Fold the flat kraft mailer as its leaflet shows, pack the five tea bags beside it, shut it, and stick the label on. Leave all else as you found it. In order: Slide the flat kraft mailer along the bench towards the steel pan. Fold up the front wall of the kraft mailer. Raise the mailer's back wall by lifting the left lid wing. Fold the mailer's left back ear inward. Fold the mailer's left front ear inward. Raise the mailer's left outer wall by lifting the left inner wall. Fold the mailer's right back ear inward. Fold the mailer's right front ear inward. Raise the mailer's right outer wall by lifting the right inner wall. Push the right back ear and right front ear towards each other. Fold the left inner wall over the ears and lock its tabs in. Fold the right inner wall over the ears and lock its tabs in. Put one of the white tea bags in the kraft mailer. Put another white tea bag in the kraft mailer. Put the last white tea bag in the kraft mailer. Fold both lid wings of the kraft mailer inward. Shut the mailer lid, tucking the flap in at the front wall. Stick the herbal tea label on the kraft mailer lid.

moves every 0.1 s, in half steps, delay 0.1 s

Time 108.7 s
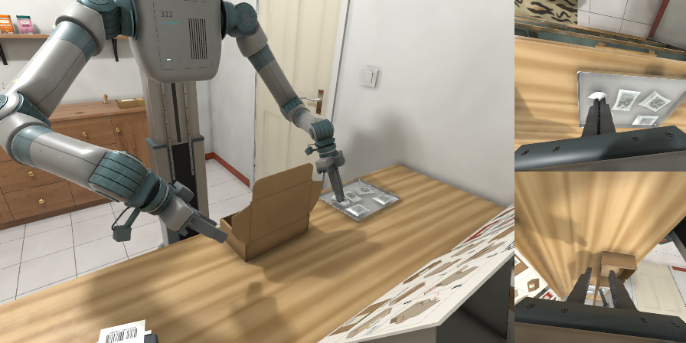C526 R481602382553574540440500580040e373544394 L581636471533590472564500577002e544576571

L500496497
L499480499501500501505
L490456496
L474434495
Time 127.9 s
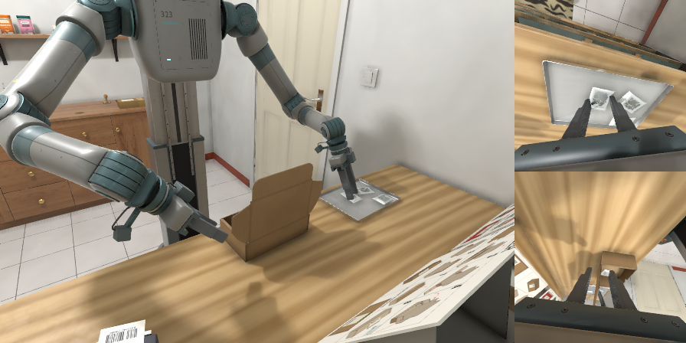C526 R481602382553574540440500580040e373544394 L594636480535590476555501584045e546574575

L500504497500500500496
L501504499
L501504499500500500496
hold
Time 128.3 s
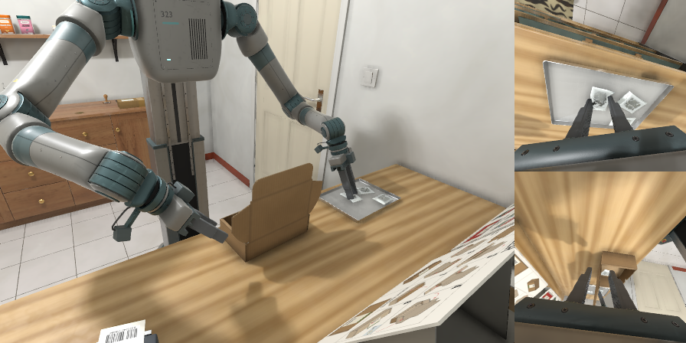C526 R481602382553574540440500580040e373544394 L594636480535590476555501584032e546574575

L501504499500500500496
hold
L501504499500500500496
hold
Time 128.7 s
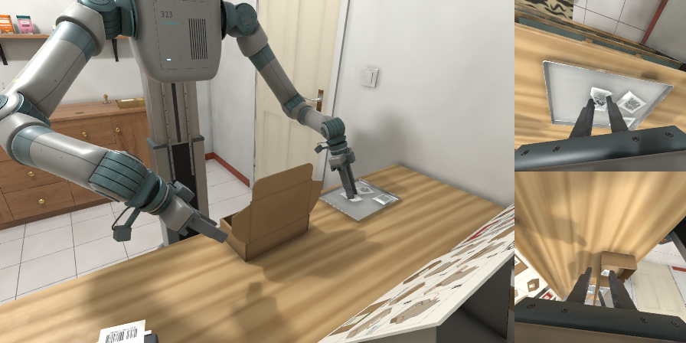C526 R481602382553574540440500580040e373544394 L594636480535590476555501584024e546574575

L501504499500500500496
hold
L501504499500500500496
hold
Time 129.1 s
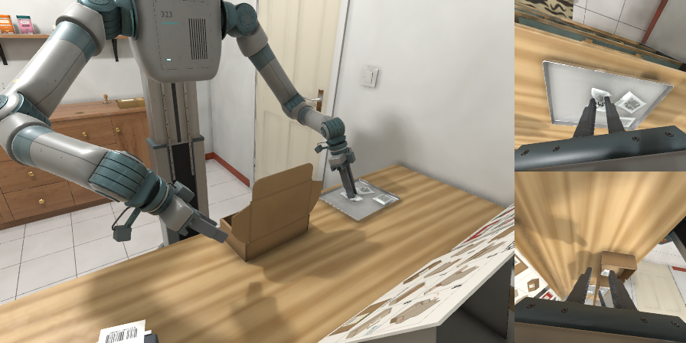C526 R481602382553574540440500580040e373544394 L594636480535590476555501584017e546574575

L500504497500500500496
hold
L500504497503500500496
hold
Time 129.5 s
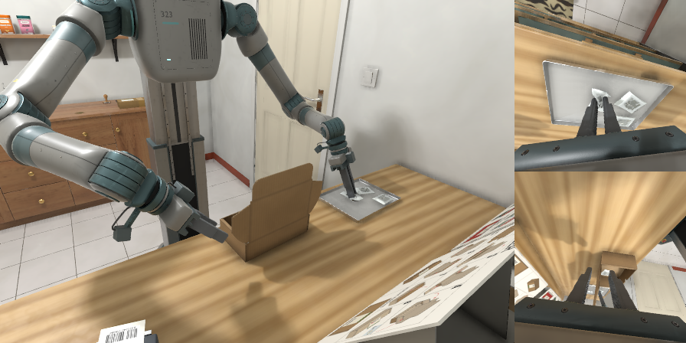C526 R481602382553574540440500580040e373544394 L594636480536590476555501584008e545574575

L503504497500500500497
L503506497500500500500
L501506499500500500497
hold
